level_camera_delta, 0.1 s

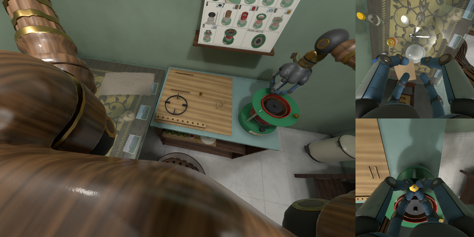R 581 568 455, 0 100 1, 52 0 -85, 18, tips 0 -20 179, 18 0 178, -3 17 177, -18 5 178. L -695 345 168, -1 100 0, 69 0 72, 50, tips 0 35 179, 35 0 178, 0 -34 179, -35 0 179. Base. Camera 1556, 0 91 42, 100 0 0

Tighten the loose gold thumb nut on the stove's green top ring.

R499499500500500500485t501525485i468505478m496473482r533481476 L500500500500500500501t500500500i500500500m500500500r501500500 B500500500
